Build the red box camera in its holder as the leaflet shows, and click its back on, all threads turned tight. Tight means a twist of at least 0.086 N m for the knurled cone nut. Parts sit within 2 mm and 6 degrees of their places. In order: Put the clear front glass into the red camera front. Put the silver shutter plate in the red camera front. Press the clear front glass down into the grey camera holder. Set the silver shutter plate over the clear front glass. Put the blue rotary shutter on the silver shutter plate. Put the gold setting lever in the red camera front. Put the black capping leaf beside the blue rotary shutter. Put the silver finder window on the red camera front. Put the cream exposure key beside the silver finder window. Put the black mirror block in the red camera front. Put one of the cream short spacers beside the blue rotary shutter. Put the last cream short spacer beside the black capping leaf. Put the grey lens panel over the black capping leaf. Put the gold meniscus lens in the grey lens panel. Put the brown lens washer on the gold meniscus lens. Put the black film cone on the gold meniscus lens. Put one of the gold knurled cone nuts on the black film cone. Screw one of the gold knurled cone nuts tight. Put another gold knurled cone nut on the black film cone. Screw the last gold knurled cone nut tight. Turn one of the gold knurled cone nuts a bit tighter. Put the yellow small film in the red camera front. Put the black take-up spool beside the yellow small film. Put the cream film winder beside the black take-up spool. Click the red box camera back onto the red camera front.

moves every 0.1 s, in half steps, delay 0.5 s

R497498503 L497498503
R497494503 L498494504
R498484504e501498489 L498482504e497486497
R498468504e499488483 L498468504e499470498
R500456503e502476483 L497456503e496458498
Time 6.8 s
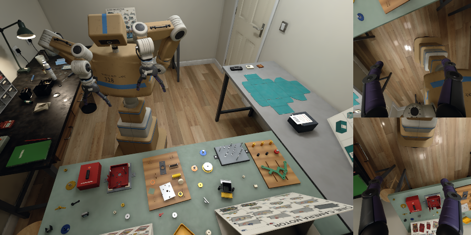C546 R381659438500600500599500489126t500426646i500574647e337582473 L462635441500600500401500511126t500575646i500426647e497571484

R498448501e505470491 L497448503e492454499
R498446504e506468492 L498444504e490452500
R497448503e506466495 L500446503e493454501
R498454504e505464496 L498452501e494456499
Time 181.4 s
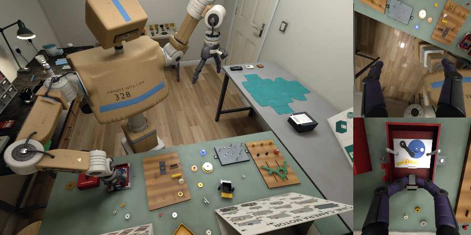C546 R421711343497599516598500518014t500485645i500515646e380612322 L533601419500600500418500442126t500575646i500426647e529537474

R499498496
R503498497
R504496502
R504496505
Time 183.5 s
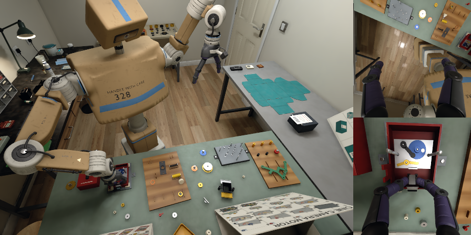C546 R421711343497599516598500518014t500485645i500515646e379613322 L533601419500600500418500442126t500575646i500426647e529537474

Rt500499500i500501500
Rt500497500i500503500
Rt500496500i500503500
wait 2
Rt500499500i500501500
Rt500499500i500501500
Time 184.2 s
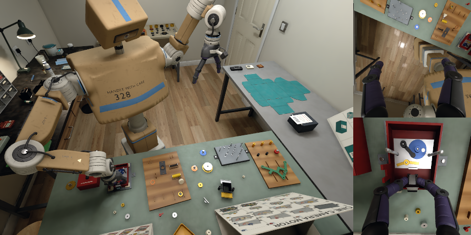C546 R421712343497599516598500518017t500483646i500517646e379613322 L533601419500600500418500442126t500575646i500426647e529537474

Rt500499500
Ri500501500
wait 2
R498484501
R498466501
R500442503
R500424503
R498428501e496452495
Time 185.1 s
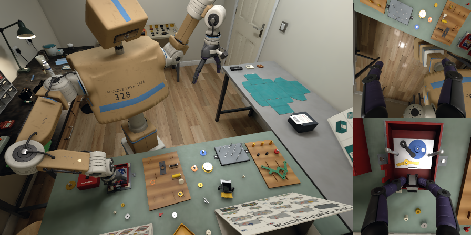C546 R421712343497599516598500518025t500479646i500520646e379613322 L533601419500600500418500442126t500575646i500426647e529537474

R498442501
R498466501
hold
R500496503
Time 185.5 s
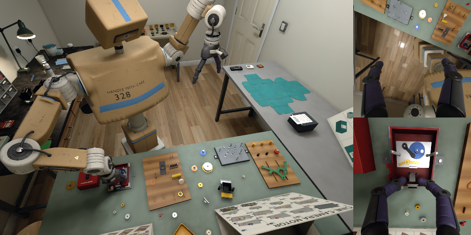C546 R421706343498599516598499518025t500479646i500521646e378610321 L533601419500600500418500442126t500575646i500426647e529537474

hold
R499498498t500504500i500496500
R502500480497504500500t500504499i500494499
R503500456493510501500t500503500i500497500
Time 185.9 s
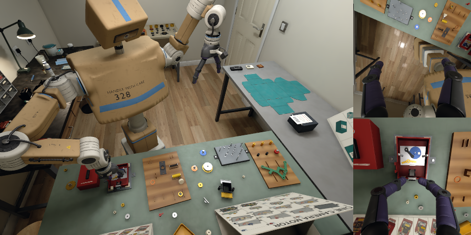C546 R421694343498599516598499518025t500479646i500521646e376602321 L533601419500600500418500442126t500575646i500426647e529537474

R506502425487518500500t500505499i500493498
R507508401484524500500t500499500i500501500
R507524396484526500500t500499501i500501501
R506538404483524498500t500498501
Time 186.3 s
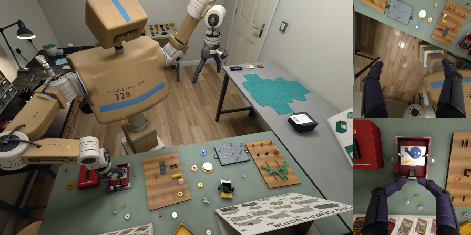C546 R421694342497599516598500518022t500481646i500519646e376602321 L533601419500600500418500442126t500575646i500426647e529537474

R506540425486518499500
R503532451489510499500
R501516479
R499504496496502498500
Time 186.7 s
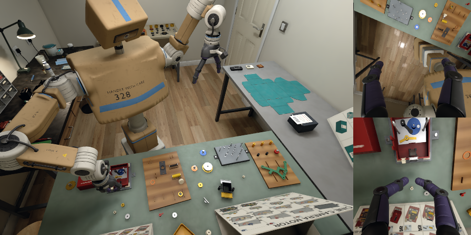C546 R422696325499600508600501504015t500484645i500515645e376602321 L533601419500600500418500442126t500575646i500426647e529537474

R500498503
hold
hold
hold
